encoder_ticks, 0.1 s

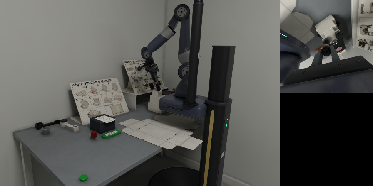R joints -26 13 119 -30 65 -31, 313 14 1045, 0 -50 -86, 96 -23 13, 28. Torso joints 571. Base. Camera -572 1160 1265, 65 -72 -22, -74 -67 2
1749,2201,3402,1711,2791,1692,28,571,0,0,2048

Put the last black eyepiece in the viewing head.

1753,2205,3406,1707,2782,1694,24,571,0,0,2048
